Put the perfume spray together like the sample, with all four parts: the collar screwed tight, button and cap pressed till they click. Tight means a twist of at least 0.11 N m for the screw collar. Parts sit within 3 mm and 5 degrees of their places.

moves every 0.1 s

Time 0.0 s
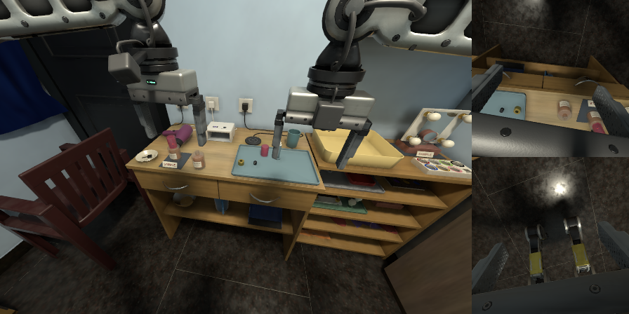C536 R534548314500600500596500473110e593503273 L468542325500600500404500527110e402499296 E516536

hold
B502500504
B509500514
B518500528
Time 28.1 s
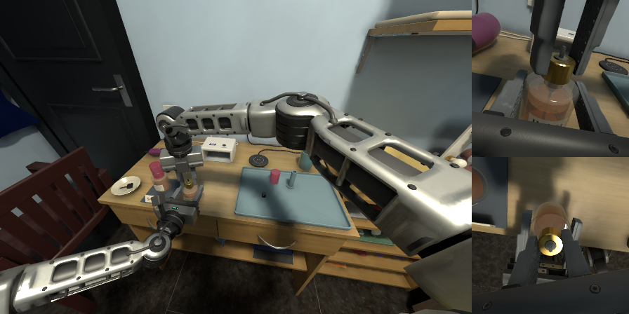C536 R460593341500600500599500513027e528528317 L461600346517506598598500483056e395570257 E483536

R500501500500555500500
R500501500500555500504
R500501500500555500500
R500501500500555500500
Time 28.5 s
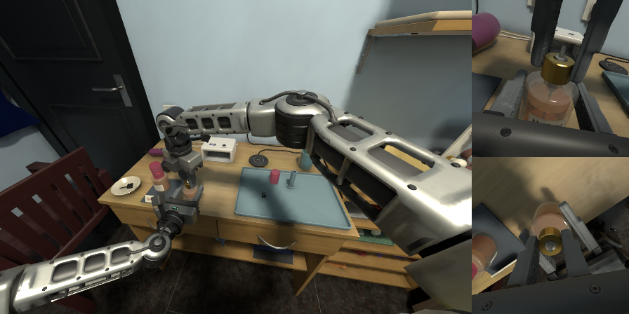C536 R460593341500600500578500437027e527528317 L461600346517506598598500483056e395570257 E483536

R500501500500555500500
R500501500500555500500
R500501500500555500500
R500501500500555500500
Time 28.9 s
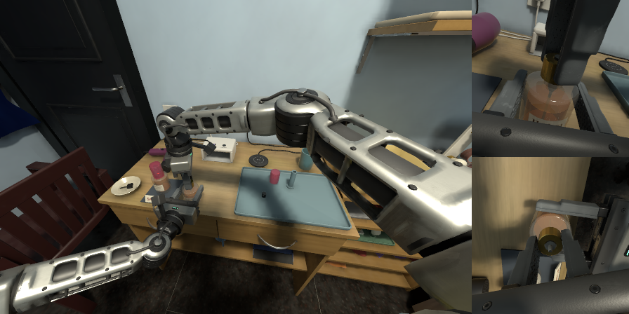C536 R460594341500600500508500400027e527527317 L461600346517506598598500483056e395570257 E483536

R500501500500555500500
R500501501500555500500
R500501501500555500500e497493499
R500501501500556500500
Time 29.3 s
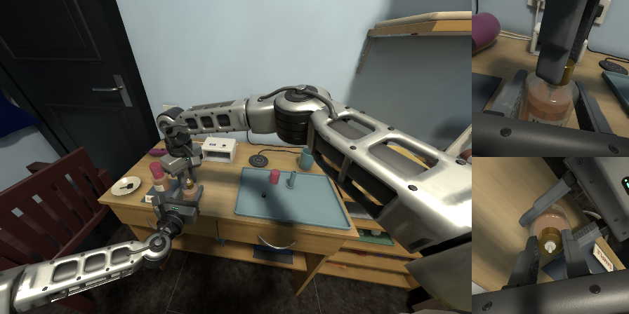C536 R460594341500600500433500426027e527525317 L461601346517506598598500483056e395570257 E483536

R500501501500556500500
R500501501500555500500
R500501501500555500500
R500501501500555500500
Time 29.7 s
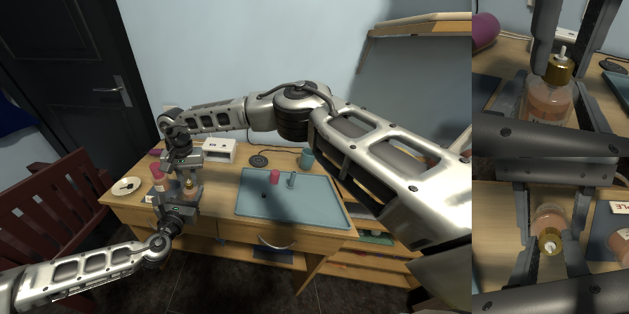C536 R460594341500600500400500498027e526523317 L461601346517506598598500483056e395570257 E483536

R500501501500555500500
R500501501500555500500
R500501501500555500500
R500501501500555500500
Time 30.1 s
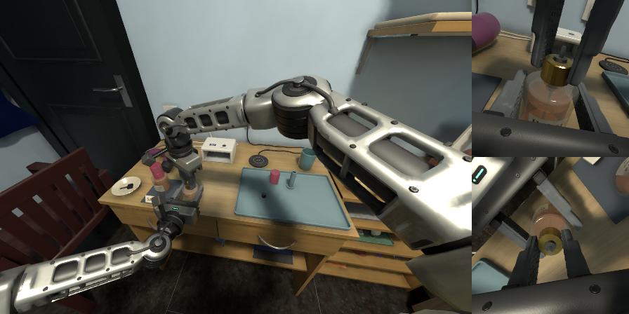C536 R460594341500600500430500571027e526522316 L461601346517506598598500482056e395570257 E483536

R500501501500555500500
R500501501500555500500
R500501501500551500500
R500501501500533500500
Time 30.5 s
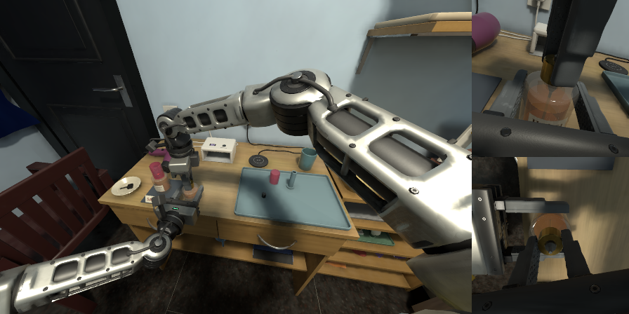C536 R460594341500600500498500600027e525520315 L461601346517506598598500482056e395570257 E483536

hold
hold
hold
R500500500500496500510
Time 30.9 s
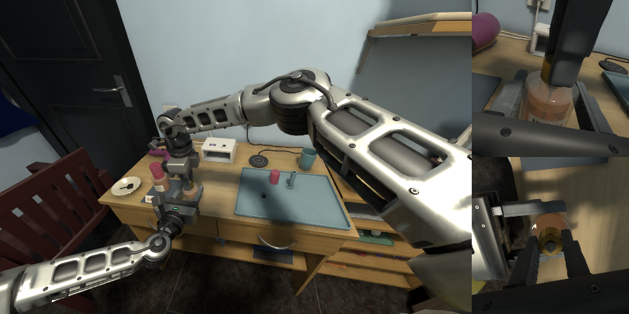C536 R460594341500600500502500600030e525519315 L461601346517506598598500483056e395570257 E483536

R500500500500489500500
R500501500500472500500
R500501500500455500500e500503501
R500500500500446500500
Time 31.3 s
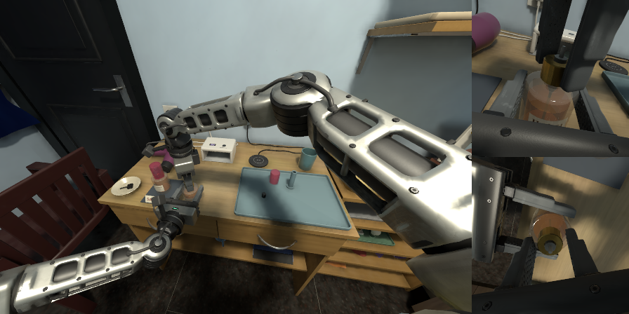C536 R460594341500600500455500589037e525520315 L461601346517506598598500483056e395570257 E483536

R499500500500445500500
R500500500500445500500
R500501501500445500500
R500500500500445500500
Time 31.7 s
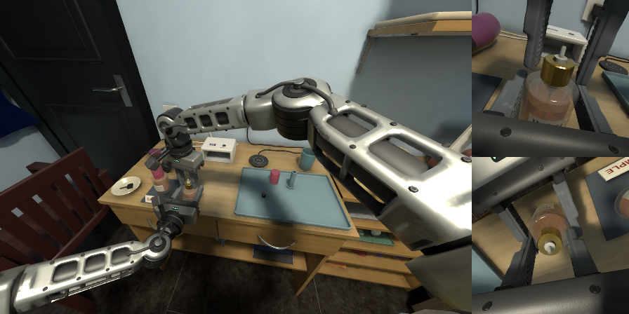C536 R460594341500600500404500529037e526522316 L461601346517506598598500483056e395570257 E483536

R500500500500445500500
R500500500500445500500
R500501501500445500500
R500501501500445500500
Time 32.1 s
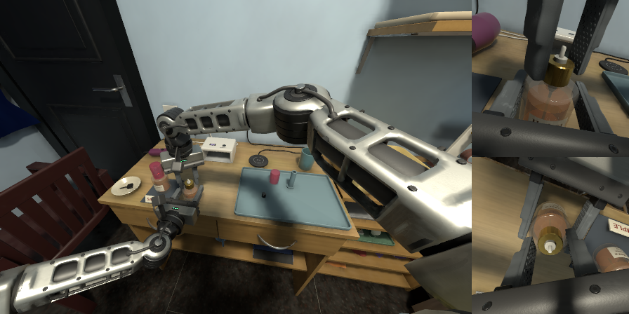C536 R460594341500600500413500450037e527525317 L461601346517506598598500483056e395570257 E483536

R500500500500445500500
R500500500500445500500
R500500500500445500500
R500500500500445500500
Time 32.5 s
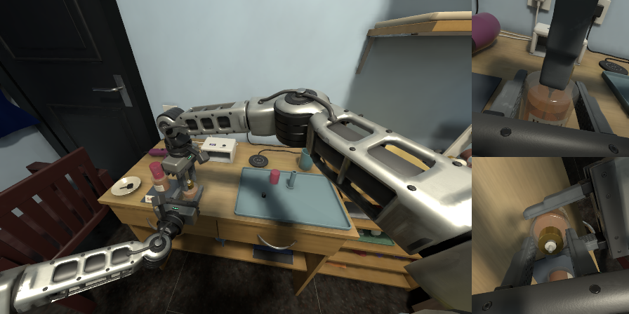C536 R460594341500600500477500403037e527527317 L461601346517506598598500483056e395570257 E483536

R500501500500445500500e501500500
R500501500500445500500
R500500500500445500500
R500500500500445500500
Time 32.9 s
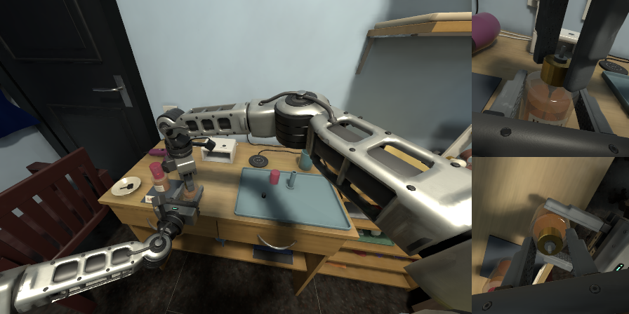C536 R460595341500600500546500411037e527528317 L461601346517506598598500483056e395570257 E483536

R500500501500445500500
R500500500500445500500
R500500500500445500500
R500501500500445500500
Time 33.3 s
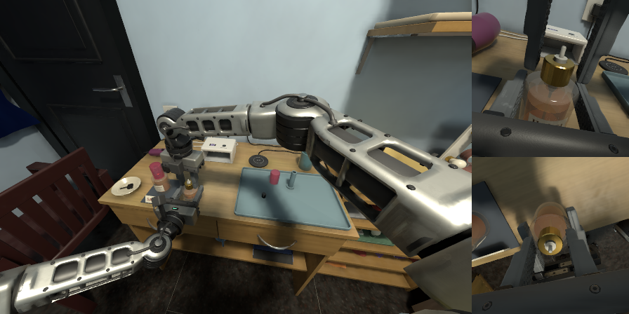C536 R460594341500600500598500482037e528529317 L461601346517506598598500483056e395570257 E483536

R500501501500445500500
R500500501500445500500
R500500500500445499500
R500500500500445499500
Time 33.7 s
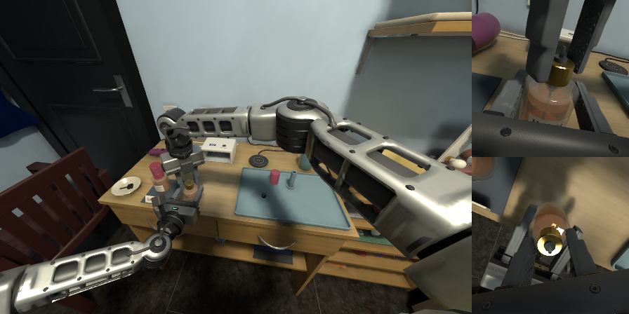C536 R460595341500600500580500559037e528530318 L461601346517506598598500483056e395570257 E483536

R499500500500449500500
R500500500500468500500
R500501500500488500500
hold
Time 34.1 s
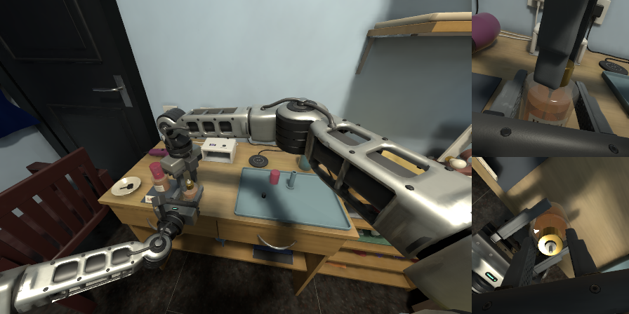C536 R460595341500600500552500586037e528531318 L461601346517506598598500483056e395570257 E483536

hold
R500500500500504500485
R500500500500511500500
R500500500500528500500
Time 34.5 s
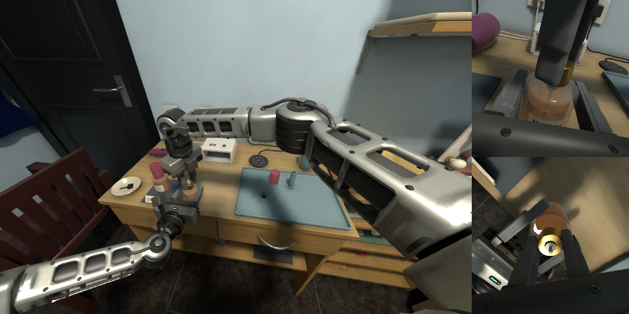C536 R460595341500600500562500579027e528531318 L461601346517506598598500483056e395570257 E483536

R500500500500545500500e500494499
R500500500500553500493
R500500500499555500500
R500500500499555500504
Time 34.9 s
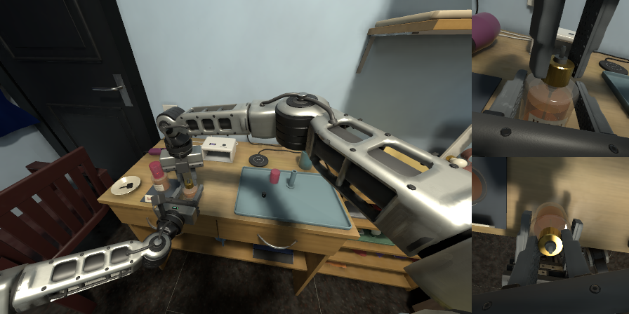C536 R460594341500600500599500513027e528529317 L461600346517506598598500483056e395569257 E483536

R500500500500555500500
R500500500500555500500
R500500500500555500500
R500500500500555500500
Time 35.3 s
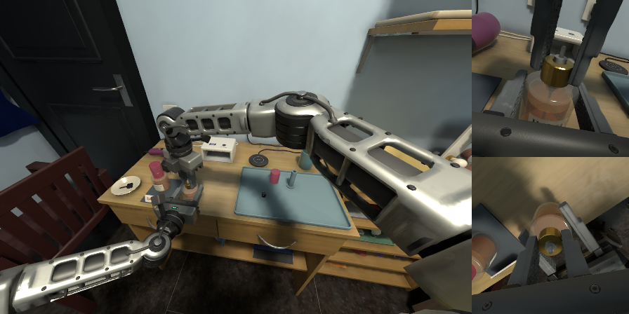C536 R460594341500600500578500437027e527528317 L461600346517506598598500483056e395569257 E483536

R500500500500555500500
R500500500500555500500
R500500500500555500500
R500500500500555500500
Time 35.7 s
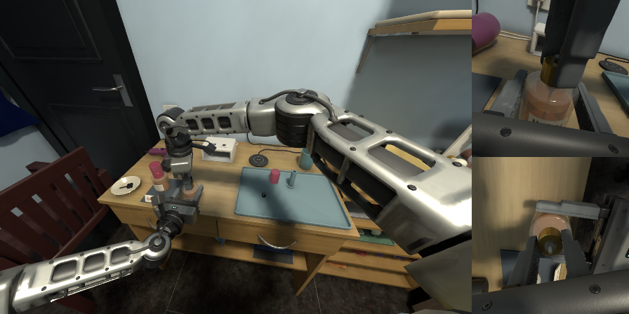C536 R460594341500600500508500400027e527527317 L461600346517506598598500483056e395569257 E483536

R500500500500555500500
R500500501500555500500
R500500501500555500500e498493499
R500500501500555500500
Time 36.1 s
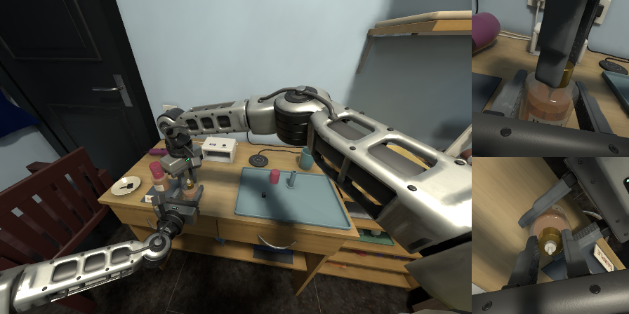C536 R460594341500600500433500426027e527526317 L461600346517506598598500483056e395570257 E483536

R500500501500555500500
R500500501500555500500
R500500501500555500500
R500500500500555499500
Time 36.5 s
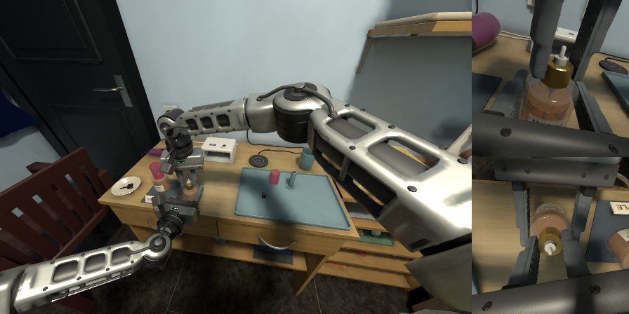C536 R460595341500600500400500498027e527524317 L461601346517506598598500483056e395570257 E483536

R500500500500555499500
R500500500500556500500
R500500500500555500500
R500500500500555500500
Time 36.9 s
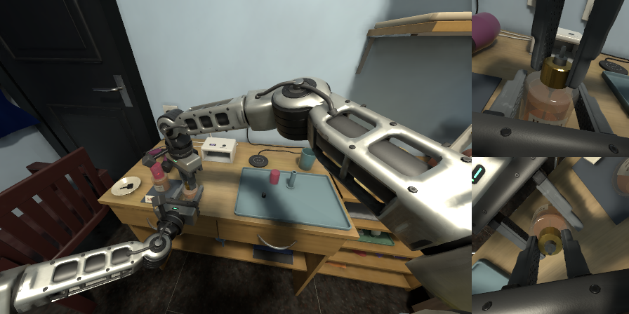C536 R460595341500600500430500571027e526522316 L461601346517506598598500483056e395570257 E483536

R500500500500555500500
R500500500500555500500e496491497
R500500500500551500500
R500500500500533500500
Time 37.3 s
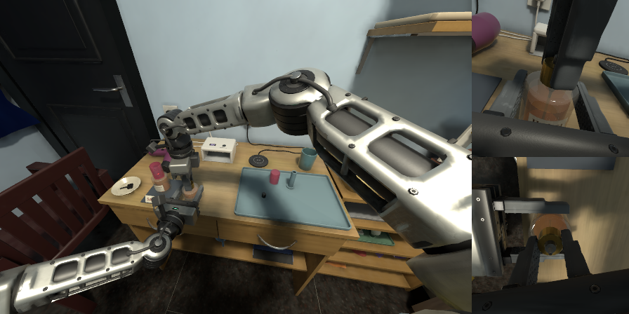C536 R460595341500600500498500600027e525519315 L461601346517506598598500483056e395570257 E483536

hold
hold
hold
R500500501500496500510
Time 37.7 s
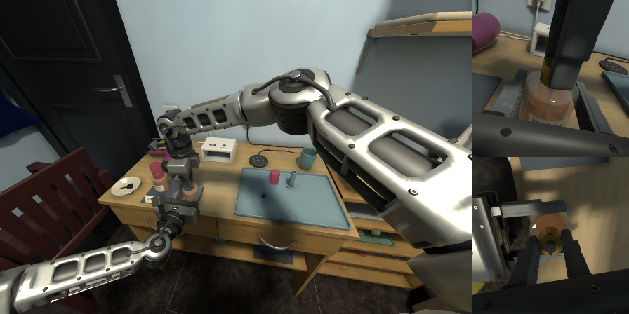C536 R460595341500600500502500600027e524519315 L461601346517506598598500483056e395570257 E483536

R500500501500489500500
R500500500500472500500
R500501500500456500500
R500501500500448500500
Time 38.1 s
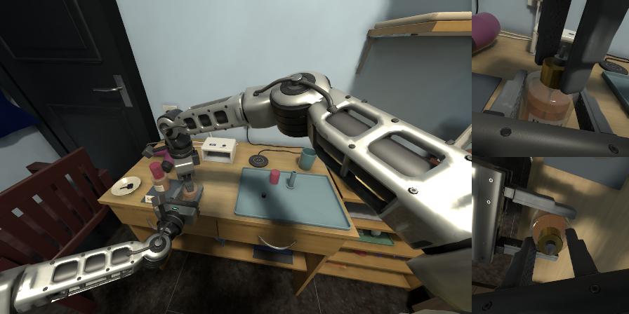C536 R460595341500600500455500589037e525520315 L461601346517506598598500483056e395570257 E483536

R500500500500446500500
R500500500500446500500
R500500500500446499500
R500500501500446500500
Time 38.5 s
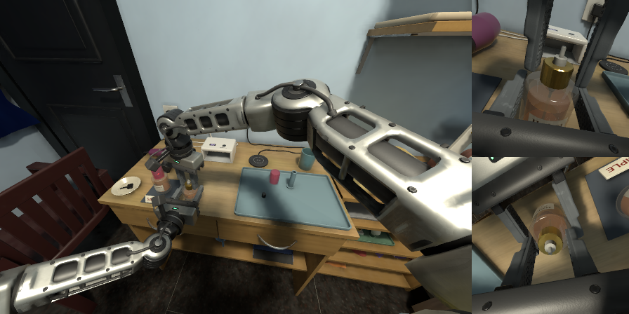C536 R460595341500600500405500530037e526523316 L461601346517506598598500483056e395570257 E483536

R500501500500446500500
R501501501500446500500
R499500500500446500500
R500500500500446500500
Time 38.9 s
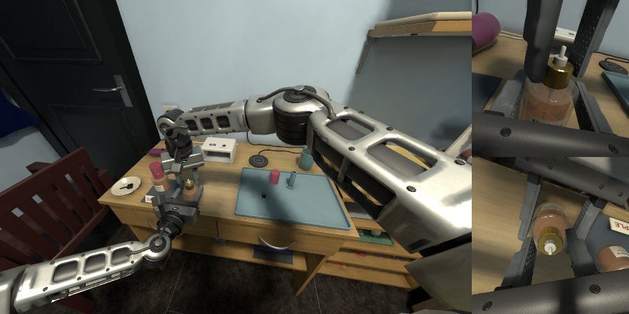C536 R460595341500600500412500453037e526525317 L461601346517506598598500483056e395570257 E483536

R500500500500446500500
R500500500500446500500
R499500500500446500500
R500501500500446500500
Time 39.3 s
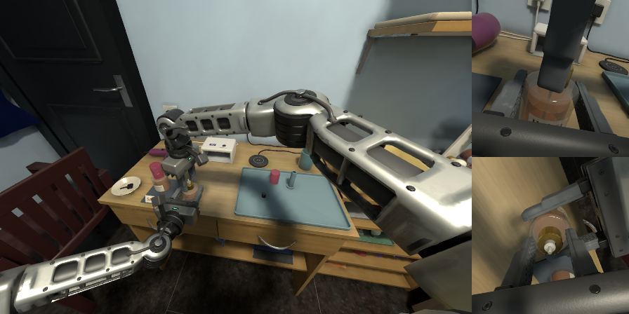C536 R460595341500600500472500404037e527527317 L461601346517506598598500483056e395570257 E483536

R500501500500446500500
R500500501500446500500
R500500501500450500500
R500500500500468500500
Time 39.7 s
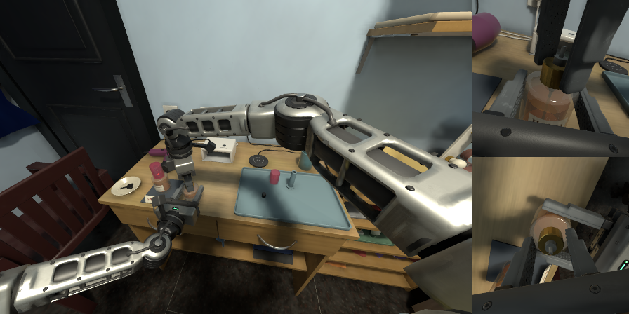C536 R460595341500600500544500410037e527529317 L461601346517506598598500483056e395570257 E483536

hold
hold
hold
R500501501500504500485e500495499
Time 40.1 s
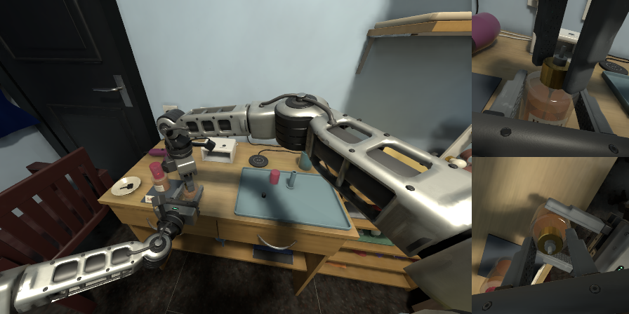C536 R460595341500600500548500412037e528529317 L461601346517506598598500483056e395570257 E483536

R500501501500510500500e499495499
R500500500500526500500
R500500500500542500500
R500500500500549500493
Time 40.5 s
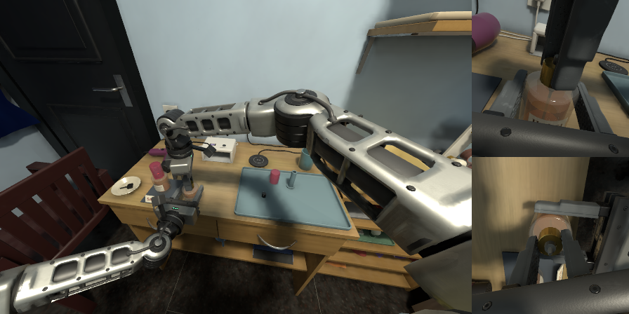C536 R460595341500600500504500400027e527527317 L461601346517506598598500483056e395570257 E483536

R500500500500551500504
R500500500500551500500
R500500500500551500500
R500500501500551500500
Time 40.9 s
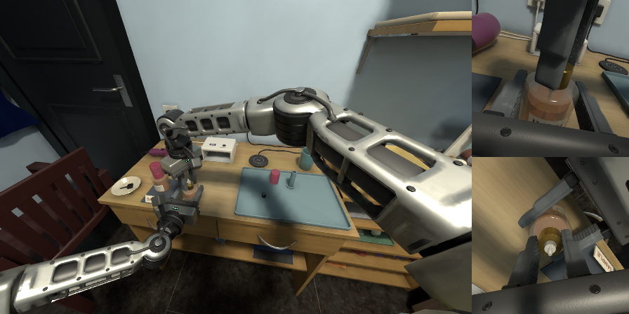C536 R460595341500600500435500424027e527526317 L461601346517506598598500483056e395570257 E483536

R500500501500551500500
R500500501500550500500
R500500501500550500500
R500500501500551500500
